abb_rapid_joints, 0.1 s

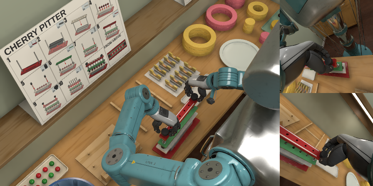R joints -4 30 -30 129 -3 -81 45, 337 -190 182, 0 0 -100, 100 -6 0, 30, tips 16 24 125, 25 68 125, 6 69 126. L joints 57 16 -81 80 95 -79 -87, 326 15 181, 0 1 -100, 82 58 1, 30, tips 15 -23 124, 24 -68 125, 6 -68 126. Torso joints 549. Base. Camera -44 588 1383, 38 -44 -82, -76 -65 0
T_ROB_R: MoveAbsJ [-4.5,29.7,-30.4,129.4,-3.0,-80.9,44.6], vmax, fine, tool0;
T_ROB_R: g_MoveTo 29.8;
T_ROB_R: Set_thumb [15.7,23.6,124.7];
T_ROB_R: Set_index [24.8,68.0,125.4];
T_ROB_R: Set_middle [6.2,69.0,125.9];
T_ROB_L: MoveAbsJ [56.7,15.8,-81.3,79.6,95.0,-79.5,-87.4], vmax, fine, tool0;
T_ROB_L: g_MoveTo 30.4;
T_ROB_L: Set_thumb [14.7,-22.7,124.3];
T_ROB_L: Set_index [23.9,-68.2,125.4];
T_ROB_L: Set_middle [6.0,-68.0,125.7];
Set_torso [548.8];
Set_base [0.0,0.0,0.0];

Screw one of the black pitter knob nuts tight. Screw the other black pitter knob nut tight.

T_ROB_R: MoveAbsJ [-0.2,43.5,-32.2,127.7,19.5,-64.5,26.6], vmax, fine, tool0;
T_ROB_R: g_MoveTo 37.1;
T_ROB_R: Set_thumb [15.7,20.2,124.6];
T_ROB_R: Set_index [23.8,71.7,125.4];
T_ROB_R: Set_middle [6.2,72.0,125.9];
T_ROB_L: MoveAbsJ [52.1,24.5,-78.6,92.0,86.8,-65.1,-61.3], vmax, fine, tool0;
T_ROB_L: g_MoveTo 37.3;
T_ROB_L: Set_thumb [14.8,-21.2,124.3];
T_ROB_L: Set_index [23.8,-72.1,125.5];
T_ROB_L: Set_middle [6.0,-73.0,124.7];
